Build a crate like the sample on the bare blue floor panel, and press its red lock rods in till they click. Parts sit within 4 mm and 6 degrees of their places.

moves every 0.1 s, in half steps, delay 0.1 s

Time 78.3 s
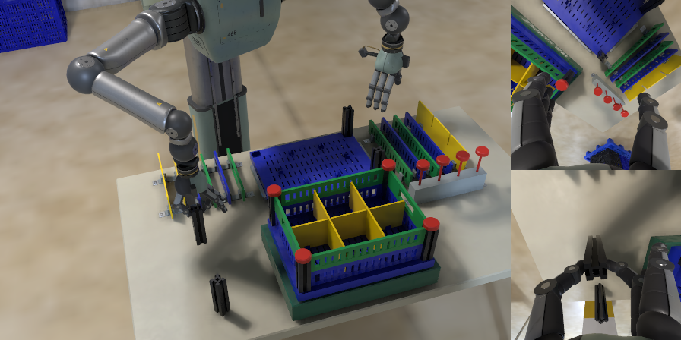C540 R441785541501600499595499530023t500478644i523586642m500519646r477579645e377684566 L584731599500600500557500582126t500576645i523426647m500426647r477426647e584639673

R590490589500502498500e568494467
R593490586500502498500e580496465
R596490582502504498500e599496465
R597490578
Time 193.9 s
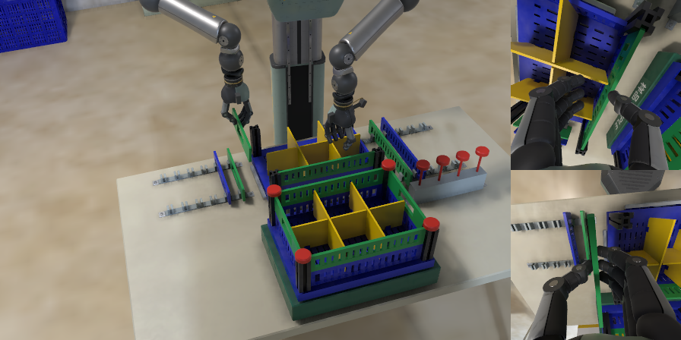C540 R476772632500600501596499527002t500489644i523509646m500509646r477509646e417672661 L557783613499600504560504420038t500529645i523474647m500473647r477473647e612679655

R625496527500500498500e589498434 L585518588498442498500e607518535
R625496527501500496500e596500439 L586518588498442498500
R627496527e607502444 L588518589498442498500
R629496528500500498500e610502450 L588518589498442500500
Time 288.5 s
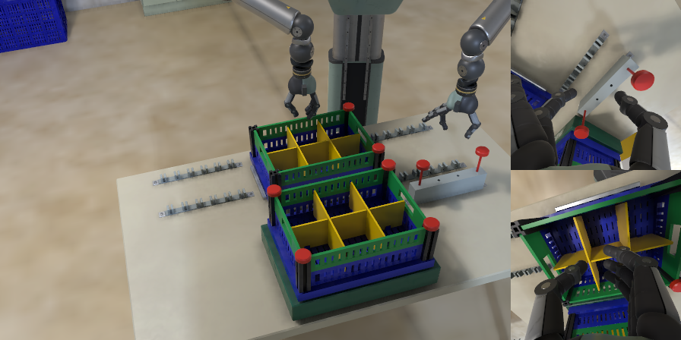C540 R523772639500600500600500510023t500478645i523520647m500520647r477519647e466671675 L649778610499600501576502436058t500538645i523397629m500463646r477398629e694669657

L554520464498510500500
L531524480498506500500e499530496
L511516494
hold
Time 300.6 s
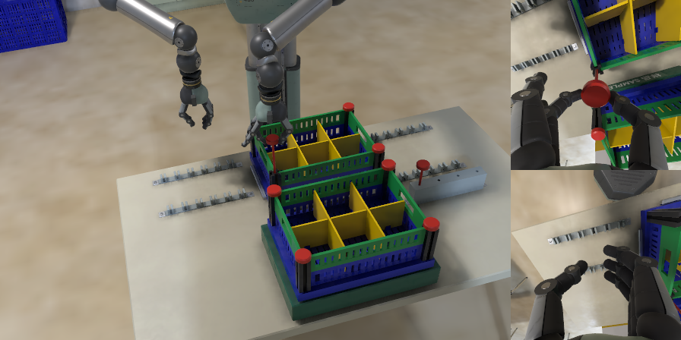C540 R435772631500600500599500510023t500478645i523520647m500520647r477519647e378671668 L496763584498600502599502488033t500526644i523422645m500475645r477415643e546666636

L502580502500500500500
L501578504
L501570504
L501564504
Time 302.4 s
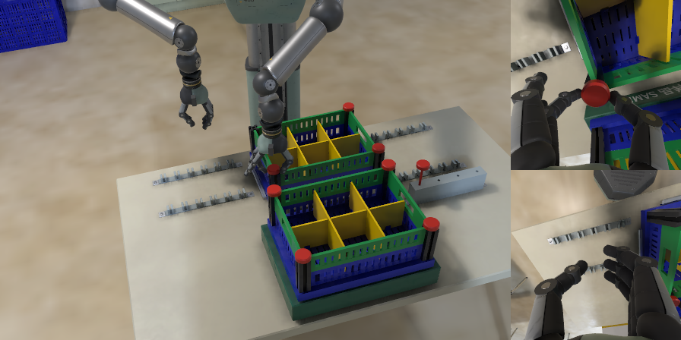C540 R435772631500600500599500510023t500478645i523520647m500520647r477519647e378671668 L496789584498600502599502488038t500528644i523422645m500473646r477415643e541682636

L499464504t500507500i500490495m500494500r500493495e496476501
L480468508t500512501i500486492m500490500r500489493e476478506
L463480511498500498500t500509501i500487492m500492501r500492495e458496508
L457498512i500489492r500488491
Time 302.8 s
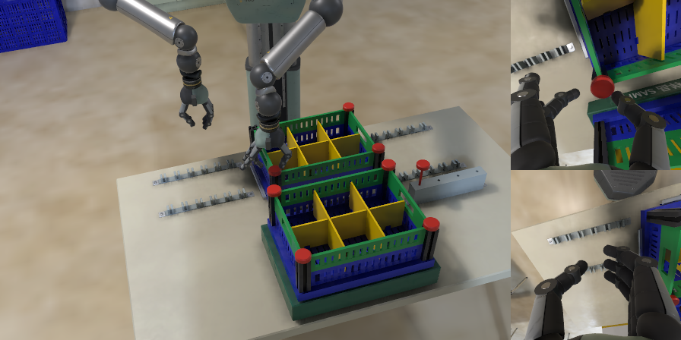C540 R435772631500600500599500510023t500478645i523520647m500520647r477519647e378671667 L492783585499600502599502488055t500537644i523409639m500464646r477408638e538678636

L464512509498500498500i500490492r500492494
L480520506i500492493r500494495
L495524505i500494495r500495496
L503526505
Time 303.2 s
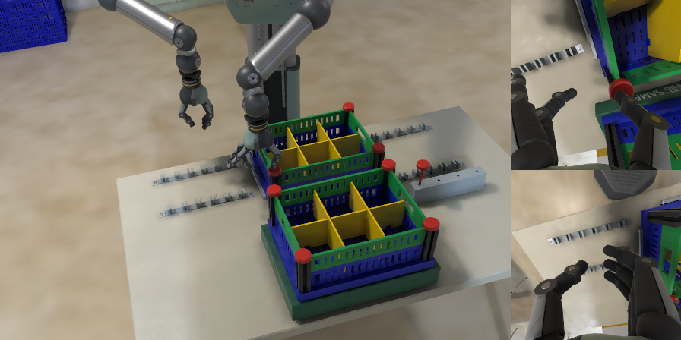C540 R435772631500600500599500510023t500478645i523520647m500520647r477519647e378671667 L486785586501600501599500489059t500539644i523399631m500463647r477400631e532681638

L503534505500502502500
L503534505
L504530503t500500502
L504516503r500498498e515520495
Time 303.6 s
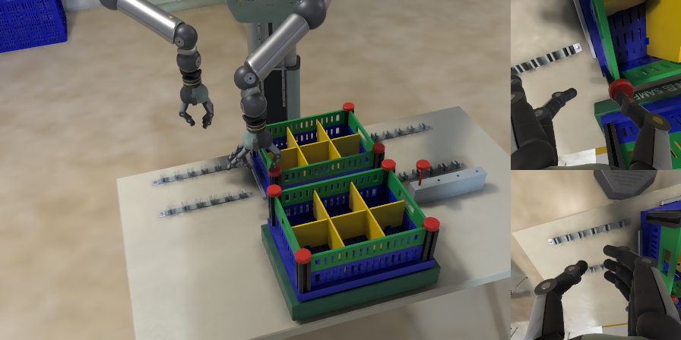C540 R435772632500600500599500510023t500478645i523520647m500520647r477519647e378671667 L486786586503600499599497488058t500539643i523398629m500463647r477399631e529682639

L504502503
L505490503t500499502
L505482503
L505482503
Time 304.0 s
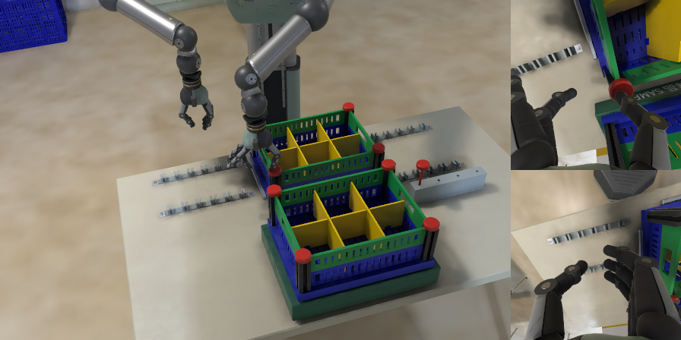C540 R435772631500600501599500510023t500478645i523520647m500520647r477519647e378671667 L486785586501600501599499488058t500539645i523398629m500463647r477399631e531682638

hold
L501496506t500500499
hold
L505496503
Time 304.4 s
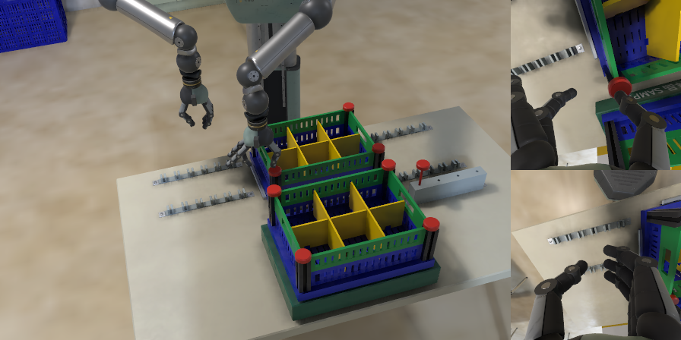C540 R435772631500600500599500510023t500478645i523520647m500520647r477519647e378671667 L486783586500600500599500488058t500538645i523398629m500463647r477399631e534681637

L521484506500502500500
L543472511500506500500
L577474521500510500500
L606484529500516500500
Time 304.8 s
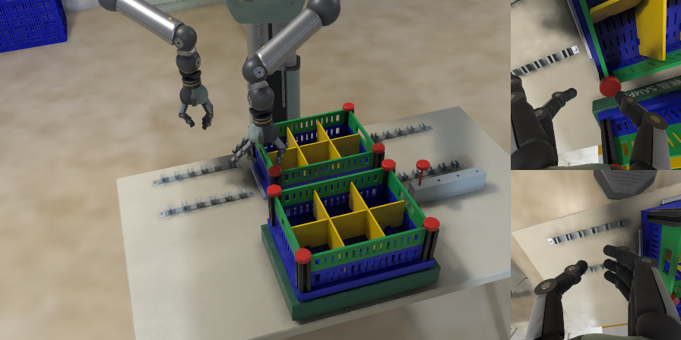C540 R435772631500600501599500510023t500478645i523520647m500520647r477519647e378671667 L492779588500600500599500485058t500538645i523398629m500463647r477399631e539677636

L620494532500518502500e618472499
L626498533502518500500
L624498531502518500500
L625498527502518500500
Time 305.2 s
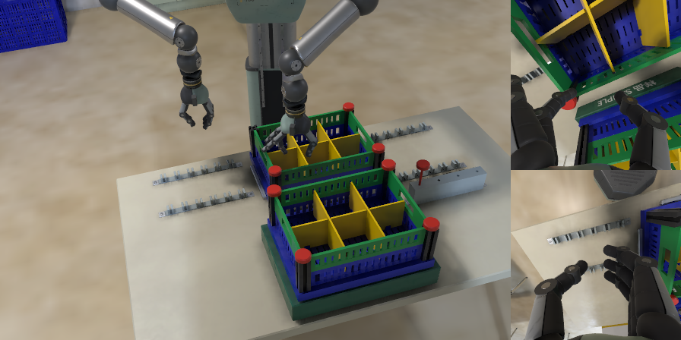C540 R435772631500600500599500510023t500478645i523520647m500520647r477519647e378671667 L522778594500600500595500470058t500538645i523398629m500463647r477399631e573670637

L624500523502518500500e592482528
L625500517500518500500e589486534
L624498510500520500500e585508535
L628500503502520498500e582514539
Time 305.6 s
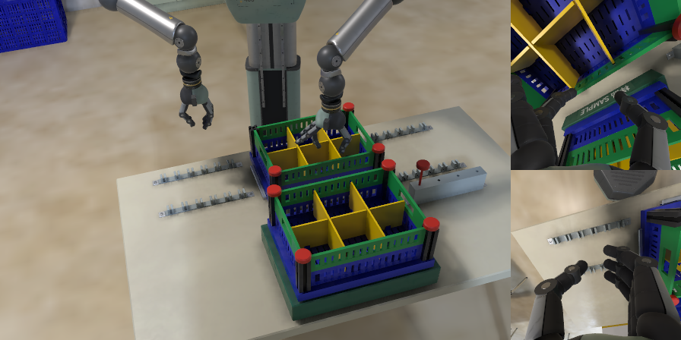C540 R435772631500600500599500510023t500478645i523520647m500520647r477519647e378671668 L546778598499600500591501458058t500538645i523398629m500463647r477399631e589667642

L626500494500518500500e572520539
L625500488500518500500
L622500483500518500500e545520529
L623498477500518498500e534520523
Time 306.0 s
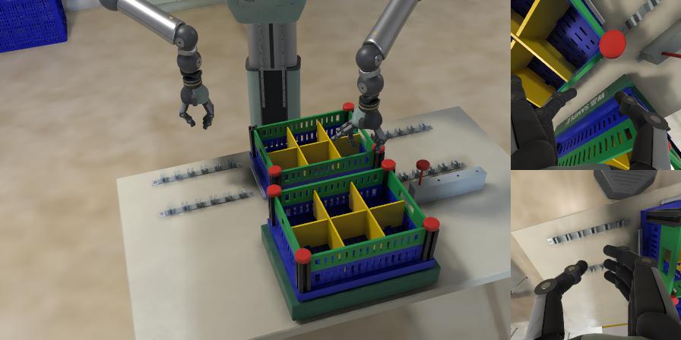C540 R435772631500600500599500510023t500478645i523520647m500520647r477519647e378671668 L574778595499600500584501446058t500538645i523398629m500463647r477399631e606670651

L621498475500518498500e522522514
L618498472500518500500e509518506
L609504477500518500500e498516498
L592510479500516500500e496526491
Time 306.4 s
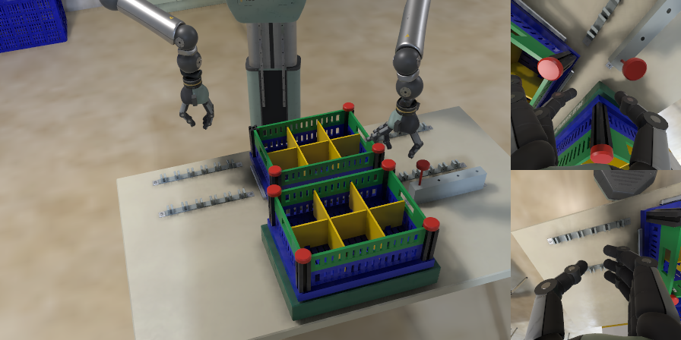C540 R435772631500600500599500510023t500478645i523520647m500520647r477519647e378671667 L603779589499600500575501434058t500538645i523398629m500463647r477399631e613675656

L564520488498510498500
L536524493498506498500
L515514497
hold
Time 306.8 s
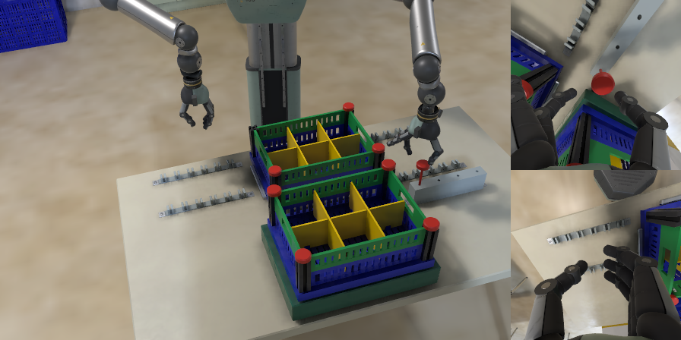C540 R435772631500600500599500510023t500478645i523520647m500520647r477519647e378671667 L613783587499600500571501430058t500538645i523398629m500463647r477399631e612679655

hold
hold
hold
hold
L496498501
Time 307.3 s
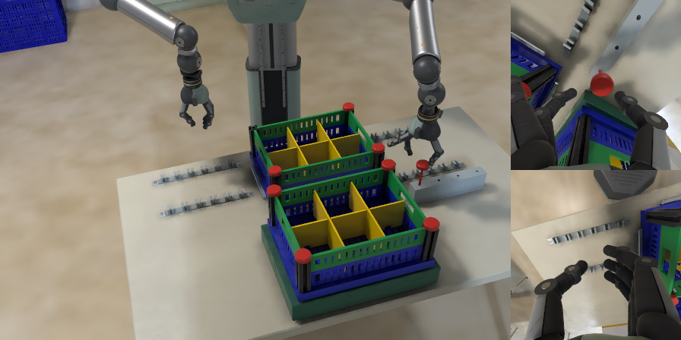C540 R435772631500600500599500510023t500478645i523520647m500520647r477519647e378671667 L613784587500600500571500430058t500538645i523398629m500463647r477399631e612679655

hold
hold
hold
L508510502t500497500m500504500r500498498
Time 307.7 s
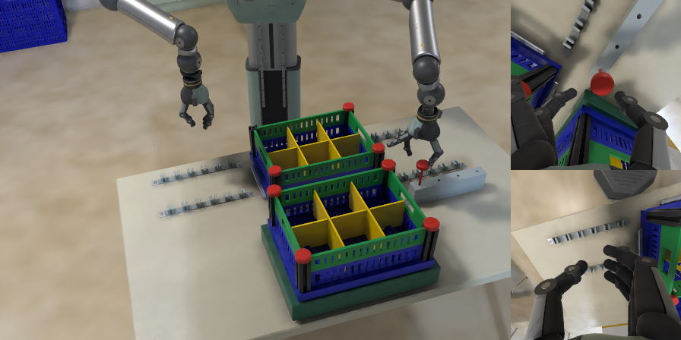C540 R435772631500600500599500510023t500478645i523520647m500520647r477519647e378671667 L613784586500600500571500430058t500538645i523398629m500463647r477399631e611679655

L516524499t500493500m500507500
L512532500t500490500m500510500
L504532501t500488500m500511500r500498498
L498518502t500490498i500502502m500515496r500499499
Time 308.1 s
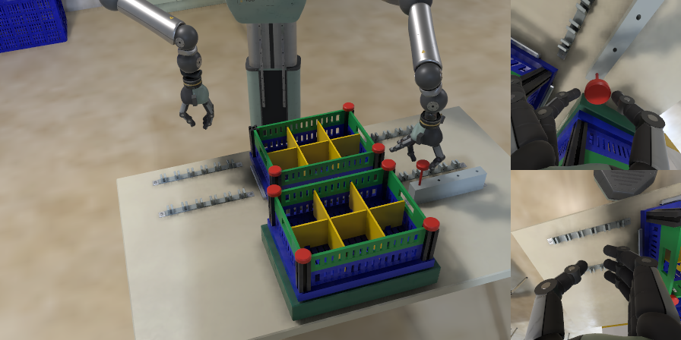C540 R435772631500600500599500510023t500478645i523520647m500520647r477519647e378671667 L616789586500600500571500430044t500532645i523398629m500470647r477399631e610682654

Lt500499500i500499500m500501500r500498498
Lt500488497i500502502m500519494r500499499
Lt500475491i500504503m500536484r500501501
Lt500464483i500507506m500550469r500504503
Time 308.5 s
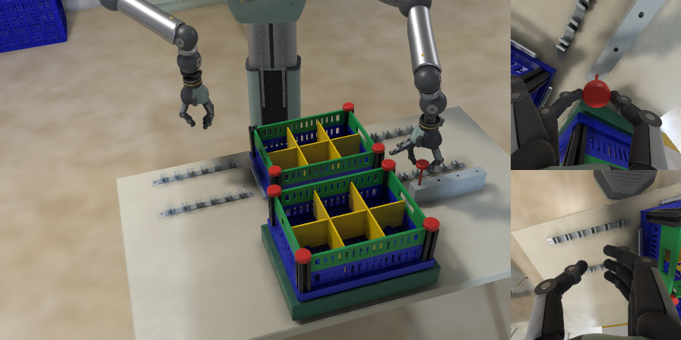C540 R435772631500600500599500510023t500478645i523520647m500520647r477519647e378671667 L615791586500600500571500430036t500528645i523399630m500475646r477401632e609684653

L500498502t500464482i500508506m500550468r500506505
Lt500463482i500506504m500551468r500507505
Li500505503m500551467r500507505
R495500503 L499494504t500463481i500506504m500552465
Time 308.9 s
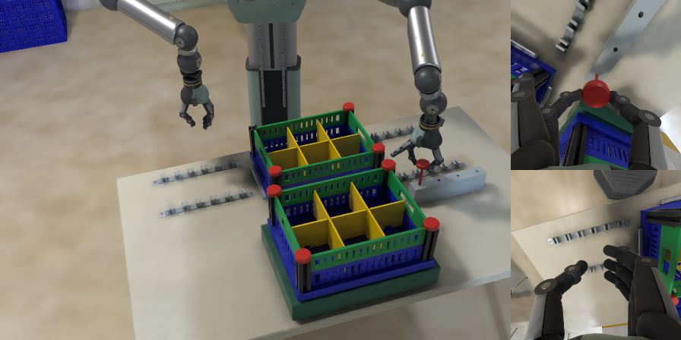C540 R435772631500600500599500510023t500478645i523520647m500520647r477519647e378671667 L616791586500600500571500430033t500526644i523409638m500475646r477408638e609684653

R481500504 L499474504i500507504m500553465r500505503
R464500505 L499450504
R450502506 L497432504i500505502r500504502
R440502506 L497424504i500505502r500504502
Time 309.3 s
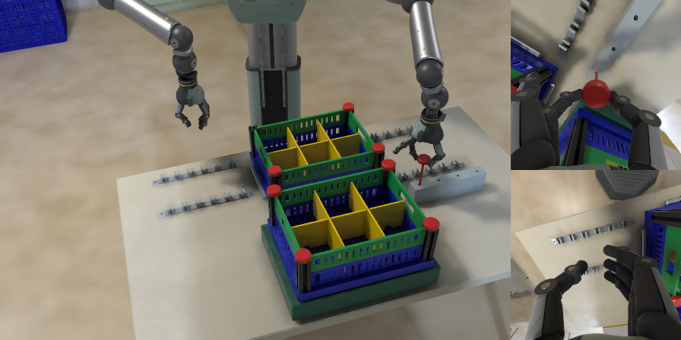C540 R430772631500600501599500510023t500478645i523520647m500520647r477520647e376671670 L616784586500600500571500430033t500526644i523416642m500476646r477413641e611681654

R446502504498500500500 L497416504i500505502r500504502
R461502502 L497410504t500464482i500504502m500552466r500505502
R481500504 L490398508500498498500
R495498503500500500500 L477388514502496498500i500502501m500552465r500504502
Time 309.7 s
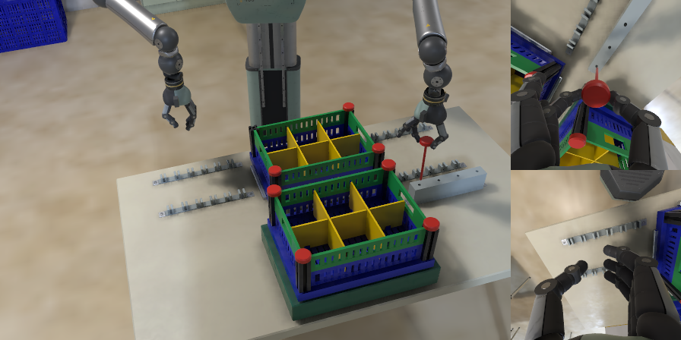C540 R420773632500600500599500510023t500478645i523520647m500520647r477519647e369673677 L615763586500600500572500430033t500526644i523421645m500475646r477419644e614669658

L450394525502494500500e499438514
L426414536500490500500e500432520
L405446548500486500500e500448518
L391470554500484500500e500472510
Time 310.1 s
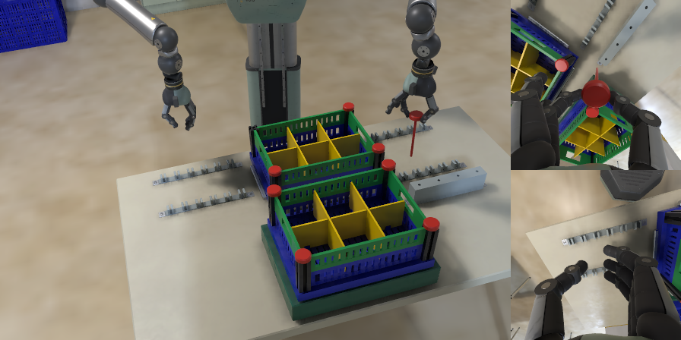C540 R420773632500600500599500511023t500478645i523520647m500520647r477519647e369673677 L603745591500600500575500434033t500526644i523422645m500475646r477421645e616659662

L388490553500484500500e492478500
L386498551502484500500e485482493
L386500553502484502500e479490484
L388500553500484502500e475490481
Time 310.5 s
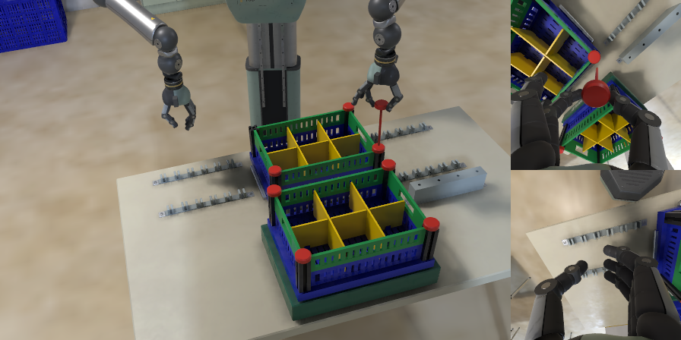C540 R420773632500600500599500511023t500478645i523520647m500520647r477519647e369673677 L578743603500600500583500444033t500526644i523422645m500475646r477421645e615653664

L385500555500484502500e462476476
L388500553502484502500e455476471
L388500553502484502500e450486466
L388500553500484502500e446492463
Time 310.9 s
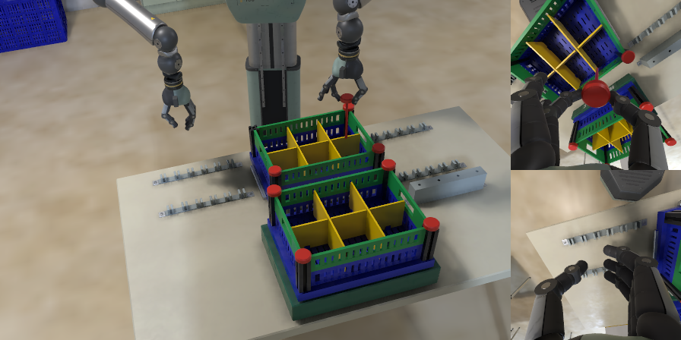C540 R420773632500600500599500511023t500478645i523520647m500520647r477519647e369672677 L552743614500600501589500454033t500526644i523422645m500475646r477421645e608649660

L388500551500484502500e437494459
L388500551500484502500e429492459
L390500552500484502500
L388500553500484502500
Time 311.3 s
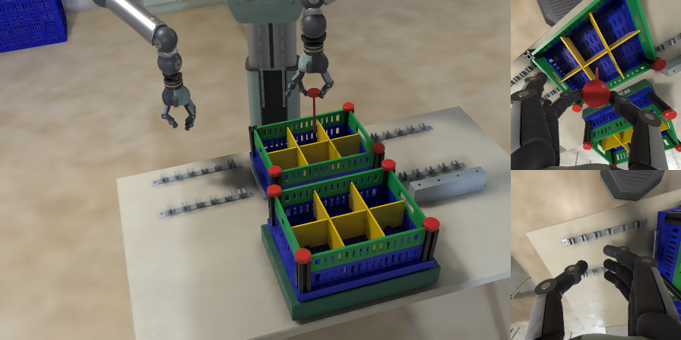C540 R420773632500600500599500511023t500478645i523520647m500520647r477519647e369673677 L524743626499600500594501467033t500526644i523422645m500475646r477421645e590646650

L388500553502484500500
L390500552502484500500
L388500551500484502500e397500475
L390500550500484502500e395500483
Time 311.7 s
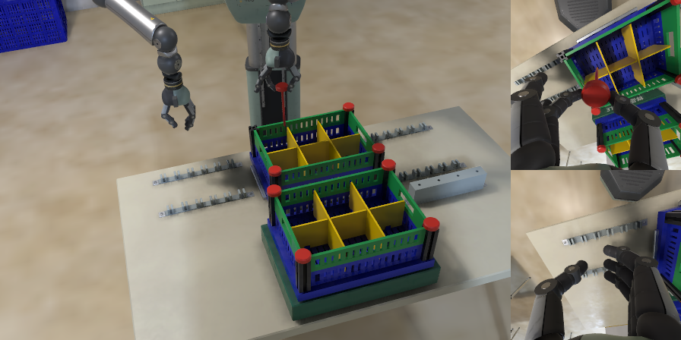C540 R420773632500600500599500511023t500478645i523520647m500520647r477519647e369672677 L499744638499600501598501478033t500526644i523422645m500476646r477421645e568646643

L401506546500486502500e402508489
L418516541500488502500
L446524528500492502500
L475530513500496502500
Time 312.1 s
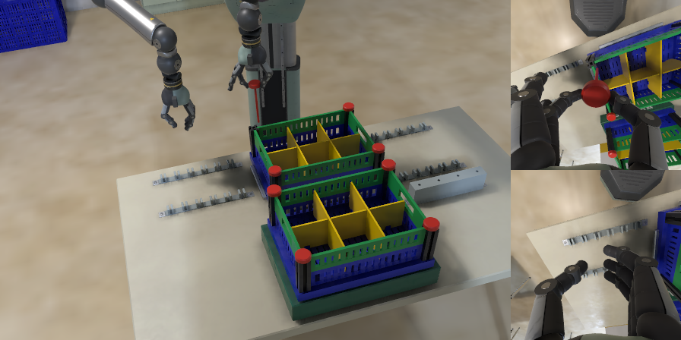C540 R419773632500600500599500511023t500478645i523520647m500520647r477519647e369673677 L481746646499600501599501487033t500526644i523422645m500475646r477421645e553648641

L495520505
L502506502
hold
hold
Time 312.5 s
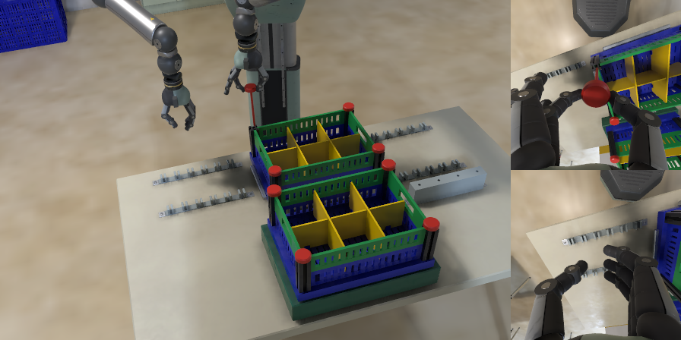C540 R420773632500600500599500511023t500478645i523520647m500520647r477519647e369673677 L479750647499600501599501488033t500526644i523422645m500476646r477421645e548651640

hold
hold
L506498501
L508498502
